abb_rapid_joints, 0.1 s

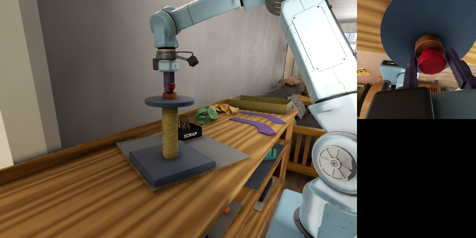R joints 34 26 48 90 -45 88 -32, 550 -9 290, -1 0 -100, 38 -92 0, 46. Torso joints 434. Camera 127 489 361, 58 -77 -26, -80 -60 0
MoveAbsJ [34.1,25.5,47.8,89.8,-45.3,87.7,-31.5], vmax, fine, tool0;
g_MoveTo 46.5;
Set_torso [433.6];

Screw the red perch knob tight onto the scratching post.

MoveAbsJ [39.5,26.0,54.1,91.6,-47.2,87.7,-55.6], vmax, fine, tool0;
Set_torso [432.8];
